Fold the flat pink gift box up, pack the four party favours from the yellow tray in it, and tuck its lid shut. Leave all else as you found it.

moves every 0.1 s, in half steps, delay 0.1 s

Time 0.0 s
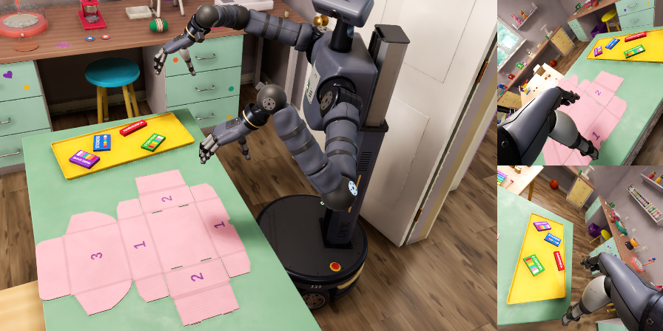C540 R452695598500600500400500498096t515488623i521606624m504606625r487607622l472604602e502674671 L499698494500600500600500502096t515512623i521394624m504394625r487393622l472396602e574706470

hold
R500496500 L500496500
R500488500e500488500 L500488500e500488500
R501476502e500476500 L501476502e500478500
R501466502e500466500 L501466502e500466500
R501456502e500460500 L501456502e502454499
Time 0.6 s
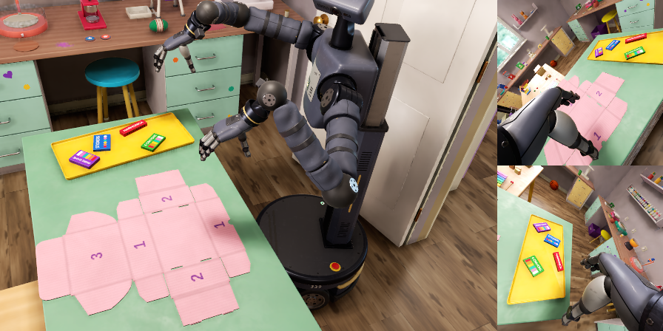C540 R452691598500600500400500498096t515488623i521606624m504606625r487607622l472604602e502671671 L499695494500600500600500502096t515512623i521394624m504394625r487393622l472396602e574703470

R500446500e500452497 L500446500e503444497
R500448500e502452499 L500448500e502448499
R500456500e500456500 L500456500e500456500
R500460500e500458500 L500460500e500460500
R500462500e500462500 L500462500e498464501
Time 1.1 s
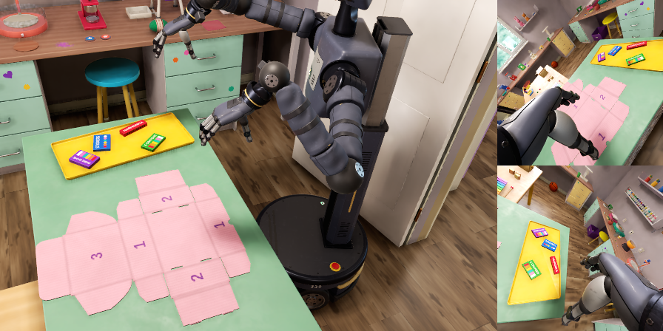C540 R452678598500600500400500498096t515488623i521606624m504606625r487607622l472604602e502659670 L499682494500600500600500502096t515512623i521394624m504394625r487393622l472396602e575690469

R500460500e500462500 L500460500e500462500
R500462500e500462500 L500460500e500462500
R501460502e500460500 L500458500e500458500
R501462502e500460503 L501462502e500462500
R500460500e500460500 L501460502e500462500
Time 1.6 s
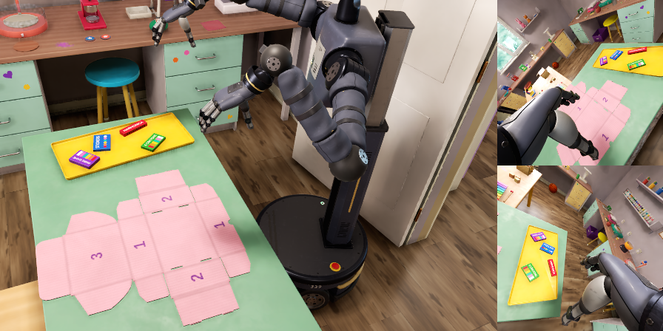C540 R452668598500600500400500498096t515488623i521606624m504606625r487607622l472604602e502649670 L499671493500600500600500502096t515512623i521394624m504394625r487393622l472396602e575679469

R498460501e500460500 L500460500e500460500
R500460500e500460500 L500460500e500460500
R500462500e500462500 L500462500e500462500
R500462500e500462500 L500462500e500462500
R500460500e500462500 L500460500e500460500
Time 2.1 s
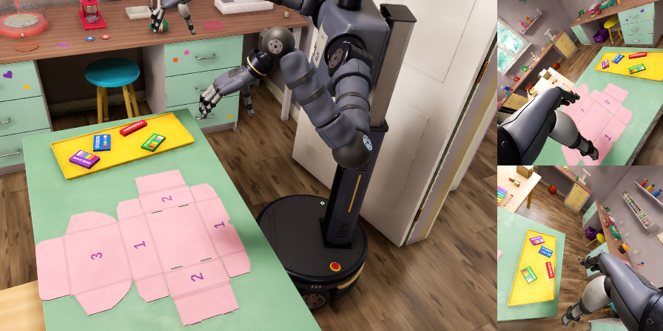C540 R452657598500600500400500498096t515488623i521606624m504606625r487607622l472604602e502638670 L499660493500600500600500502096t515512623i521394624m504394625r487393622l472396602e575668469

R501460502e500460500 L501460502e498462501
R501466502e500462503 L501464502e498466501
R500474500e498468504 L500472500e497476503
R500484500e498480501 L498484501e497488503
hold
